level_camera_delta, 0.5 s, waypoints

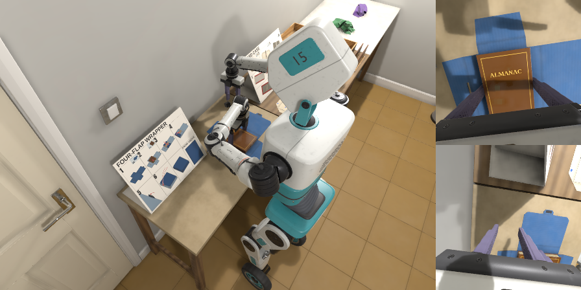R 86 1123 1267, 6 100 -4, 81 -7 -58, 56. L 108 1193 1034, 0 100 0, 58 0 81, 128. Base. Camera 1207, 0 77 64, 100 0 0

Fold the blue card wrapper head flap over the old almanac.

R500500500 L505464496500492500501 B500500500
